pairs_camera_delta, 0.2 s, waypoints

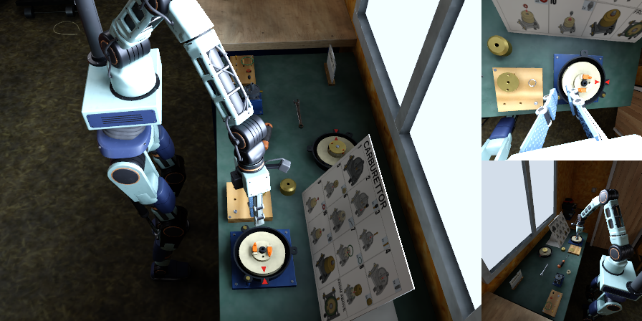R 42 144 1221, 9 74 67, 32 61 -72, 23. Camera 1160, -1 -62 -78

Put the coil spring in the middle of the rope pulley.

position x=+1 y=-10 z=+8 rotation rx=-0.3 ry=+13.7 rz=+10.9
